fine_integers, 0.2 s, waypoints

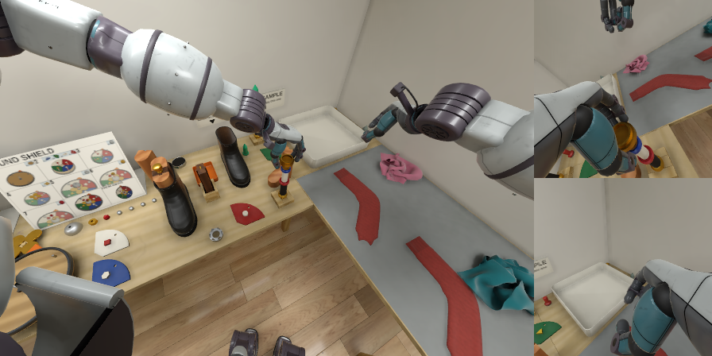R 702 -209 1120, 25 43 -87, 89 -45 4, 18, tips 24 31 133, 25 85 135, 9 55 93. L 619 39 1019, 0 -4 -100, -68 73 -3, 56, tips 21 -20 153, 34 -96 155, 9 -96 154. Base. Camera 148 17 1503, 61 12 -78, 20 -98 0
70209,-20868,111952,-23977,-14989,-6615,1849,2395,3089,13295,2534,8497,13501,852,5458,9294,61908,3930,101946,11484,-29111,588,5565,2146,-1967,15322,3382,-9591,15472,882,-9553,15443,0,0,0

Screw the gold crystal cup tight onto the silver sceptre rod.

70221,-20974,111895,-23969,-14981,-6622,1861,2402,3095,13296,2511,8497,13492,854,5443,9225,61899,3831,101961,13016,-28464,587,5591,2138,-1988,15321,3309,-9640,15470,881,-9560,15440,-10,-32,-3
